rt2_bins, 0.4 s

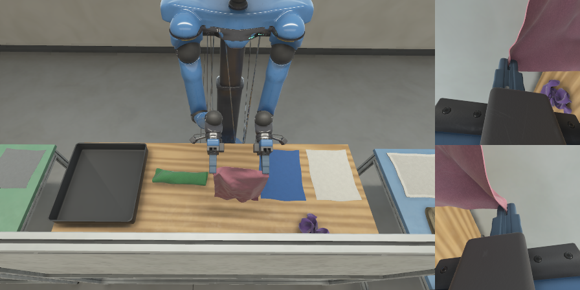R 592 -96 404, 94 0 -34, 34 0 94, 2. L 593 120 405, 94 0 -33, -33 -1 -94, 2. Base. Camera 1026 -81 1278, -54 0 -84, -1 100 1

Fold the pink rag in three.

0 154 127 126 128 128 128 255 154 130 126 129 130 126 255 128 128 128
